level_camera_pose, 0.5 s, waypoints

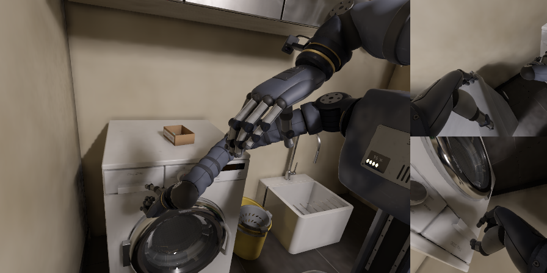R -154 452 636, -73 0 68, 0 100 0, 18, tips 15 24 124, 16 71 125, 6 44 73, -10 40 65, -21 39 59. L 110 128 349, 0 100 0, 94 0 34, 96, tips 15 12 123, 21 -106 124, 4 -106 125, -13 -107 122, -28 -104 102. Camera 1230, 3 34 94, 100 -9 0
R461613409427500568500600500018t500500500i500500500m500500500r500500500l500500500 L528532337500600500594500534096t500500500i500500500m500500500r500500500l500500500

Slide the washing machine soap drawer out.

R451618419427500568500600499023t500496500i500502500m500500501r500500501l500500501
